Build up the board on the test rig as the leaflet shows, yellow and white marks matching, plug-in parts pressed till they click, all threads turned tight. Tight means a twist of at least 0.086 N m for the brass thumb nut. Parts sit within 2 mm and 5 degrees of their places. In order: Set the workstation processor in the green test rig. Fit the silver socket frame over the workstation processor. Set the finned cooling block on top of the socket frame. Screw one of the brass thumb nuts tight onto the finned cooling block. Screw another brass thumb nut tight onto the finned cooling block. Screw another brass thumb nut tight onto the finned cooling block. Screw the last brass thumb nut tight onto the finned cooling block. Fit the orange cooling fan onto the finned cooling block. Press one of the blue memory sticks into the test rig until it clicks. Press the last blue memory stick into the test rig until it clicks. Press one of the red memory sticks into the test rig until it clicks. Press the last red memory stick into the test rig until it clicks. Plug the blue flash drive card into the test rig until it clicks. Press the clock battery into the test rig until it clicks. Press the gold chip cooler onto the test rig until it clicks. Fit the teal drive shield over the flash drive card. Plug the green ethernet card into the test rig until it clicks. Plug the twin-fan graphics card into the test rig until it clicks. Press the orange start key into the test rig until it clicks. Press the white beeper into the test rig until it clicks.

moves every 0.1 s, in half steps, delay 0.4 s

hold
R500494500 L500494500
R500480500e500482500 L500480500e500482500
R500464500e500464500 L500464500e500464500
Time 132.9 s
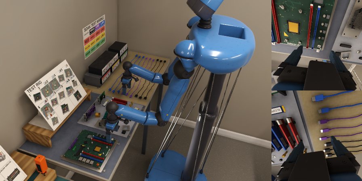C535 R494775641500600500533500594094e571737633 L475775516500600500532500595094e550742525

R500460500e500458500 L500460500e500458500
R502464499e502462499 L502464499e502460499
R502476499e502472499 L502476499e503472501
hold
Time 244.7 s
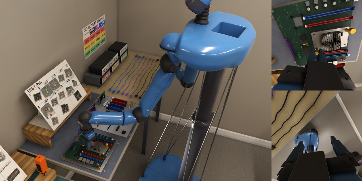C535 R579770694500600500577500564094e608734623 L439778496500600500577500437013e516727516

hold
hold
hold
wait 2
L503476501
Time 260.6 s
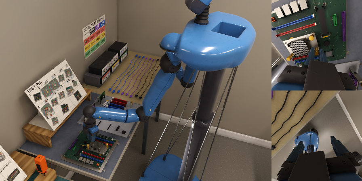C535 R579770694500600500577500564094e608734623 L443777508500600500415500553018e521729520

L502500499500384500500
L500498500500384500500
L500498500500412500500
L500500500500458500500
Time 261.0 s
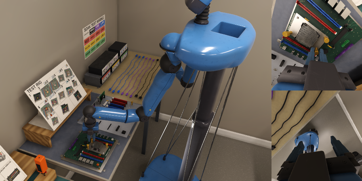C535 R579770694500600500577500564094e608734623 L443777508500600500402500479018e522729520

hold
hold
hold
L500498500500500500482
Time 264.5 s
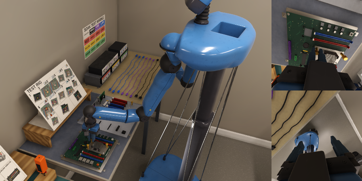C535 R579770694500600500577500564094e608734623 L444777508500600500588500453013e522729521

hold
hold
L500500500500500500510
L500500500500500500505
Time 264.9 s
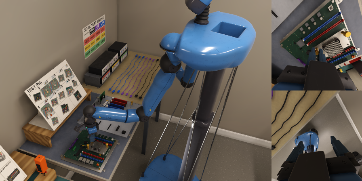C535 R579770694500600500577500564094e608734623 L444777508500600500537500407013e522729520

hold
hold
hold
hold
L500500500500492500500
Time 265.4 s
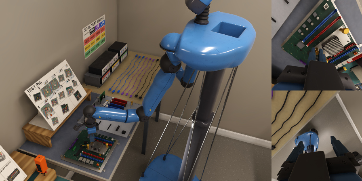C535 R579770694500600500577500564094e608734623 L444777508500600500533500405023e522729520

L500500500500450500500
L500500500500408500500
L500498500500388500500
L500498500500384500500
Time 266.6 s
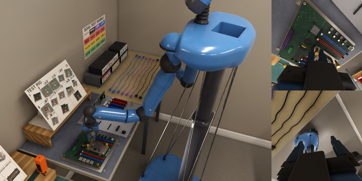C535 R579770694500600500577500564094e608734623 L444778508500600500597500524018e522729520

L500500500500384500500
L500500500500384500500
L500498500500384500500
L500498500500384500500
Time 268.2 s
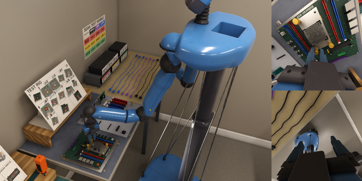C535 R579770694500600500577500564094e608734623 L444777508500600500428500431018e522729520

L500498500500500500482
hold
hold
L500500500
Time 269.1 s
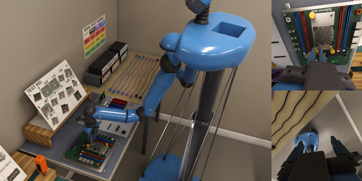C535 R579770694500600500577500564094e608734623 L444777508500600500442500419013e522729520

L500500500501616502500
L500502500501616502500
L500502500500614500500
L500502500500614500500
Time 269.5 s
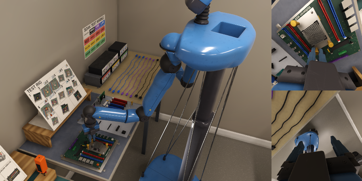C535 R579770694500600500577500564094e608734623 L444777508501600500403501475013e521729520

L500502500500616500500
L500502500500616500500
L500502500500616500500
L500502500500614500500
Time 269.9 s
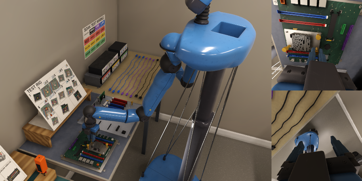C535 R579770694500600500577500564094e608734623 L444777508500600500413500550013e522729520

L500502500502616499500
L500502500502616499500
L500502500501616502500
L500500500501616502500
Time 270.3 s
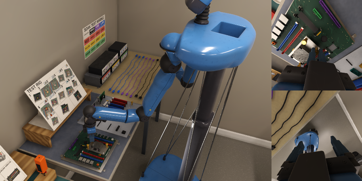C535 R579770694500600500577500564094e608734623 L444777508500600500496500600013e522729521

L500500500500614500500
L500500500500614500500
L500500500500616500500
L500500500500616500500
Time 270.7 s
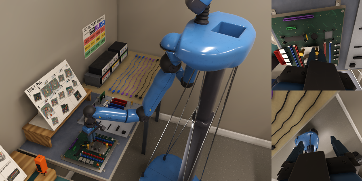C535 R579770694500600500577500564094e608734623 L444777508500600500567500574013e522729520

L500500500500616500500
L500500500500616500500
L500500500500614500500
L500500500500606500500
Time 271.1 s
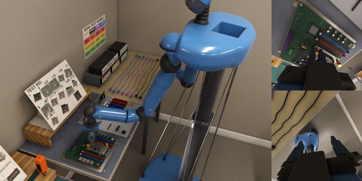C535 R579770694500600500577500564094e608734623 L444778508500600500600500495013e522729520

L500500500500566500500
L500500500500522500500
hold
hold
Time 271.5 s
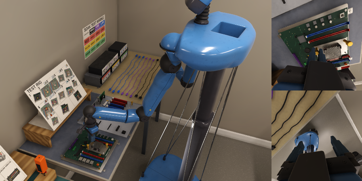C535 R579770694500600500577500564094e608734623 L444778508500600500550500414013e522729520

L500500500500500500510
L500500500500500500505
hold
hold
hold
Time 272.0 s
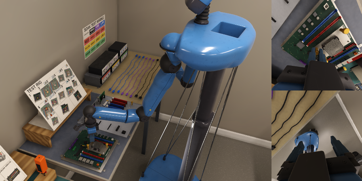C535 R579770694500600500577500564094e608734623 L444778508500600500533500405013e522729520

hold
L500500500500492500500
L500500500500452500500
L500498500500408500500
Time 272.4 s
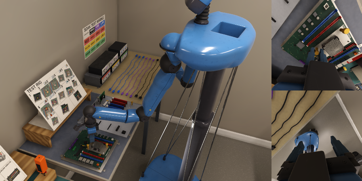C535 R579770694500600500577500564094e608734623 L443778508500600500533500405018e522729520

L500498500500388500500
L500500500500384500500
L500500500500384500500
L500500500500386500500
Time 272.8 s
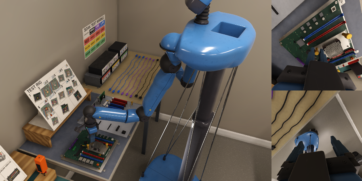C535 R579770694500600500577500564094e608734623 L444778508500600500565500424018e522729521

L500500500500386500500
L502498499500384500500
L502498499500384500500
L500500500500384500500
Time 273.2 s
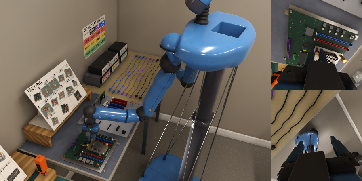C535 R579770694500600500577500564094e608734623 L443778508500600500600500502018e522729520

L500500500502386499500
L500500500502386499500
L500500500499384498500
L500500500499384498500
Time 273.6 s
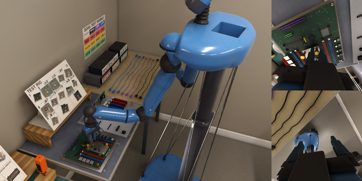C535 R579770694500600500577500564094e608734623 L444778508500600500561500579018e522729521

L500498500500384500500
L500498500500384500500
L500500500500386500500
L500500500500386500500
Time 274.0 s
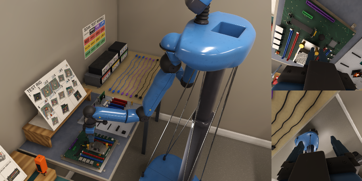C535 R579770694500600500577500564094e608734623 L444778508501600500477500597018e521729520

L500500500500384500500
L500500500500384500500
L502500499500386500500
L502498499500386500500
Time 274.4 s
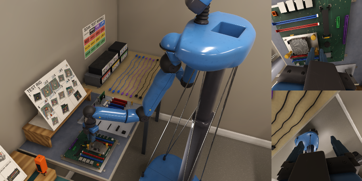C535 R579770694500600500577500564094e608734623 L443778508500600500410500544018e522729520

L500498500500384500500
L500500500500392500500
L500500500500434500500
L500500500500478500500
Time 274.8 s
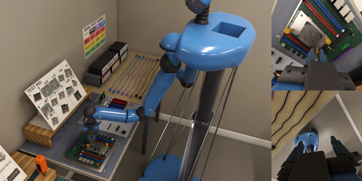C535 R579770694500600500577500564094e608734623 L444778508500600500409500458018e522729520

hold
hold
L500498500500502500482
hold
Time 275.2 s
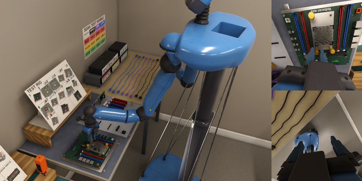C535 R579770694500600500577500564094e608734623 L444778508500600500442500418018e522729520

L500500500500500500500
hold
hold
hold
L500500500500508500500
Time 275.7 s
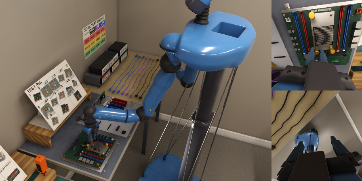C535 R579770694500600500577500564094e608734623 L444777508500600500442500418015e522729520

L500500500500550500500
L500500500500594500500
L500500500500610500500
L500500500500614500500
L500500500500616500500
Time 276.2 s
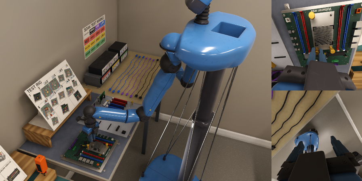C535 R579770694500600500577500564094e608734623 L444778508500600500436500423013e522729520

L500502500500616500500
L500502500500614500500
L500502500501614502500
L500502500501616502500
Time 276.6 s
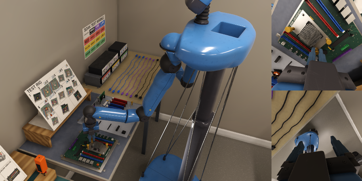C535 R579770694500600500577500564094e608734623 L444778509500600500401500486013e522729520

L500502500500616500500
L500502500500616500500
L500502500500616500500
L500502500500614500500
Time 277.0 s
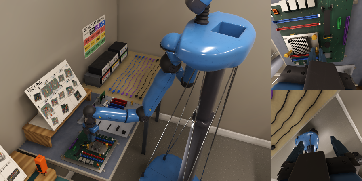C535 R579770694500600500577500564094e608734623 L444778508500600500435500576013e522729520

L500502500500614500500
L500502500500616500500
L500500500500616500500
L500500500502614499500
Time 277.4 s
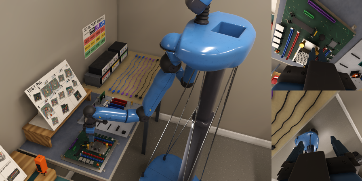C535 R579770694500600500577500564094e608734623 L444778508500600500518500598013e522729520

L500500500502616499500
L500500500500616500500
L500500500500616500500
L500500500502616499500
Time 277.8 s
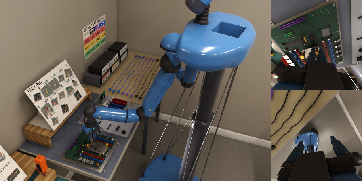C535 R579770694500600500577500564094e608734623 L444778508500600500588500548013e522729520

L500500500502616499500
L500500500500614500500
L500500500501608502500
L500500500500566500500
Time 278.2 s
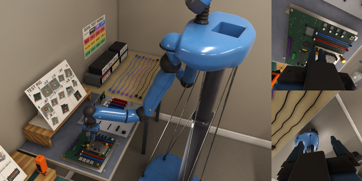C535 R579770694500600500577500564094e608734623 L444778508500600500596500473013e522729520

L500500500500522500500
hold
hold
L500500500500500500510
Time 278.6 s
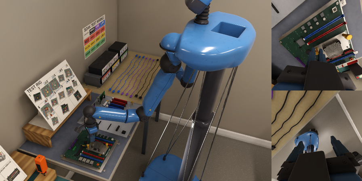C535 R579770694500600500577500564094e608734623 L444778508500600500536500407013e522729520

L500500500500500500505
hold
hold
L500500500500492500500
L500500500500450500500
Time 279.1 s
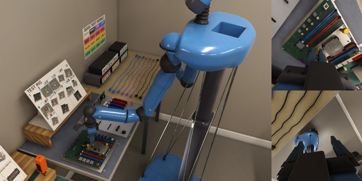C535 R579770694500600500577500564094e608734623 L444778508500600500532500405016e522729520

L500500500500406500500
L500498500500388500500
L500498500500386500500
L500500500500386500500
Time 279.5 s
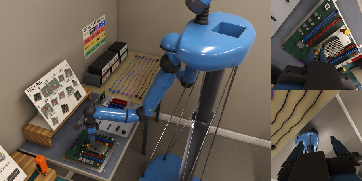C535 R579770694500600500577500564094e608734623 L443778508500600500548500412018e522729520

L500500500500384500500
L502500499500384500500
L502498499500384500500
L500498500500386500500
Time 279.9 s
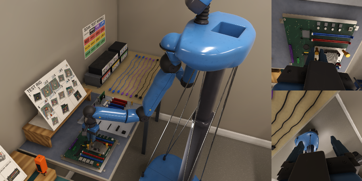C535 R579770694500600500577500564094e608734623 L443778508500600500595500469018e522729520

L500500500500386500500
L500500500500384500500
L500500500502384499500
L500500500502384499500
